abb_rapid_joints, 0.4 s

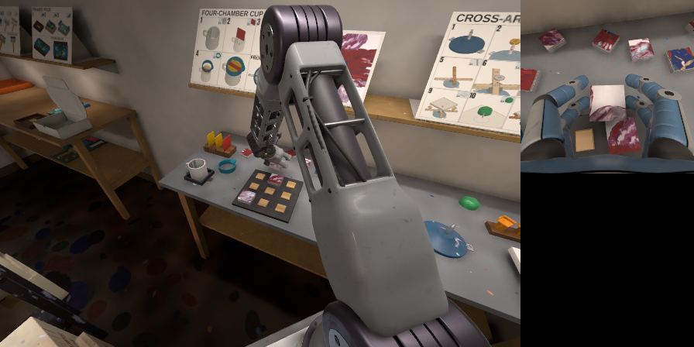R joints 4 49 101 80 -29 48, 947 -175 81, 46 -52 -72, -77 -64 -3, 52, tips 18 -34 147, 18 34 146, -18 35 147, -18 -35 147. Torso joints 445. Base. Head -20 40. Camera 275 160 625, 72 -26 -64, -35 -94 0
MoveAbsJ [4.5,49.5,101.1,80.5,-29.3,48.4], vmax, fine, tool0;
g_MoveTo 52.2;
Set_thumb [18.4,-34.1,146.5];
Set_index [18.4,34.1,146.3];
Set_middle [-18.4,35.2,146.7];
Set_ring [-18.4,-34.9,146.8];
Set_torso [444.7];
Set_base [0.0,0.0,0.0];
Set_head [-20.2,40.0];

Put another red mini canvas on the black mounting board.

MoveAbsJ [-2.2,48.9,101.6,111.1,-47.0,51.3], vmax, fine, tool0;
g_MoveTo 52.9;
Set_thumb [18.4,-34.7,146.6];
Set_index [18.4,34.5,146.3];
Set_middle [-18.4,34.0,146.6];
Set_ring [-18.4,-33.6,146.7];
Set_base [0.0,-0.1,0.0];
